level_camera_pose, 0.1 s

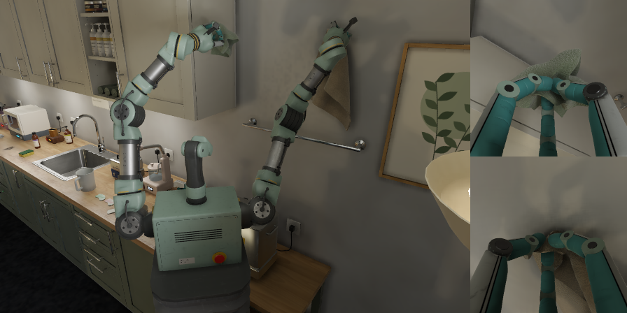R 415 56 1357, 33 -22 92, 44 90 6, 6, tips 0 -13 145, 9 3 142, -10 4 143. L -65 58 1291, 53 -10 84, 77 47 -43, 5, tips 0 10 144, 8 3 141, -11 -8 144. Camera 1241, 0 40 92, 100 1 0
R604514589533478592544590506006t500500500i500500500m500500500 L484514573553490584577547457005t500500500i500500500m500500500

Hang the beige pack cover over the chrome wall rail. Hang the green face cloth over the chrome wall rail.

R604514590534478591544589506009t500520488i479491485m524488483 L484514573553489584577547457010t500482489i478506485m524515482
